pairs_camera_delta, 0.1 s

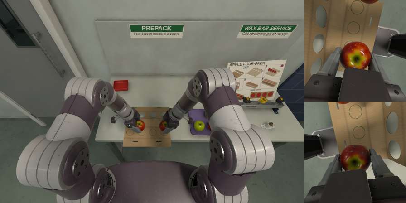R 74 144 806, -34 57 75, 0 -80 60, 66. L -78 139 805, 35 55 76, 1 80 -59, 66. Base. Head 0 53. Camera 863, 0 -60 -80

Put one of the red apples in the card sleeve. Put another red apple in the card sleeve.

R: position x=+3 y=+1 z=+8 grip=-3 | L: position x=+2 y=+2 z=+7 grip=-3 | base forward=+0 left=+0 turn_left=+0.0 | head pan=+0.0 tilt=-0.2
